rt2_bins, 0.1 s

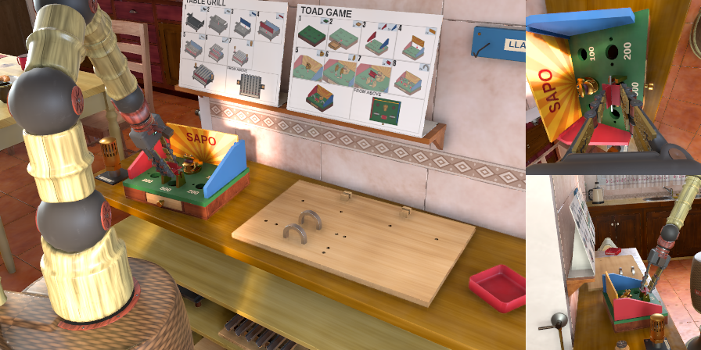R 616 103 123, 41 -10 -91, -88 22 -42, 28. Base. Camera -697 -598 829, 85 27 -46, 27 -96 -6

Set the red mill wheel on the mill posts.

0 128 128 123 128 128 128 205 128 128 128
